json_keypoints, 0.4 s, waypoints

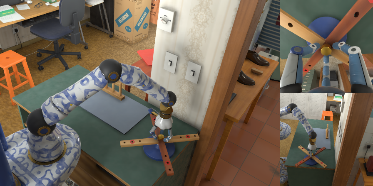R 524 -295 94, 0 1 -100, 82 -58 -1, 39, tips 0 -28 146, 24 14 146, -24 14 147. Base. Camera -348 -728 1114, 65 44 -61, 61 -79 8
{"arm": {"points": [524.6, -296.9, 213.7, 500.1, -278.2, 94.0, 548.8, -312.4, 93.5], "thumb": [0.0, -28.1, 146.4], "index": [24.3, 13.6, 146.2], "middle": [-23.7, 13.5, 146.6]}, "base": [0.0, 0.0, 0.000]}

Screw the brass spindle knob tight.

{"arm": {"points": [524.5, -297.1, 213.8, 495.9, -303.5, 93.8, 552.7, -286.9, 94.0], "thumb": [0.0, -28.3, 146.3], "index": [23.7, 14.2, 146.5], "middle": [-23.6, 13.5, 146.7]}}
